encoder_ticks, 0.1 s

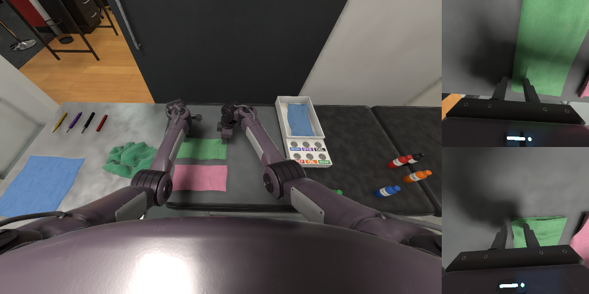R joints 40 -10 -11 42 -36 -78 -39, 594 -8 28, 0 14 -99, -100 1 0, 35. L joints 34 -6 -5 53 35 -86 61, 605 191 28, 0 0 -100, -100 2 0, 34. Torso joints 714. Base. Camera 126 1 712, 52 1 -85, 1 -100 0
2499,1932,1924,2524,1637,1160,1603,35,2434,1981,1994,2646,2451,1071,2742,34,714,0,0,2048

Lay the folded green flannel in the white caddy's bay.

2501,1934,1916,2511,1645,1174,1598,35,2434,1978,2002,2635,2445,1084,2743,34,714,0,0,2048
